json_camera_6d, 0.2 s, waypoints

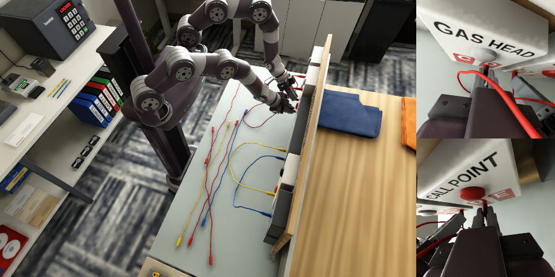R 409 -143 1173, 78 28 56, -28 96 -8, 11. L 442 -213 1212, 61 68 40, -37 70 -61, 11. Base. Camera 1031, -12 -54 -84
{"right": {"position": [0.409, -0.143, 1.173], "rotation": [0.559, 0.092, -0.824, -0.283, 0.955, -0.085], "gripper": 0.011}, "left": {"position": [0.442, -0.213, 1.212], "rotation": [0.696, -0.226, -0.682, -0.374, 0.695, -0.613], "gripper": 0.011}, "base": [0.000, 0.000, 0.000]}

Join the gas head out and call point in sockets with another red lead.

{"right": {"position": [0.420, -0.141, 1.168], "rotation": [0.540, 0.090, -0.837, -0.283, 0.956, -0.079], "gripper": 0.000}, "left": {"position": [0.454, -0.210, 1.208], "rotation": [0.678, -0.244, -0.693, -0.376, 0.695, -0.613], "gripper": 0.000}, "base": [0.000, 0.000, 0.000]}
